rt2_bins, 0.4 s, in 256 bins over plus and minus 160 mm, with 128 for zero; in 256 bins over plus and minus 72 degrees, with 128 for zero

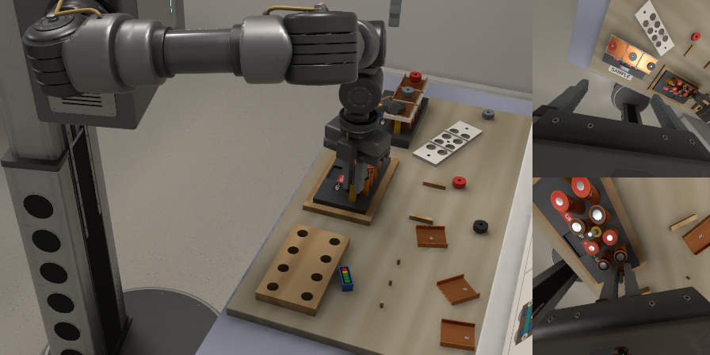R 499 -68 78, 0 1 -100, 89 -46 0, 12. L 546 271 277, 0 0 -100, 0 -100 0, 110. Base. Camera 526 -1225 949, -13 79 -60, 99 16 -1

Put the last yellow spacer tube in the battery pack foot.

0 127 128 128 128 128 128 193 128 128 128 128 128 128 0 128 128 128
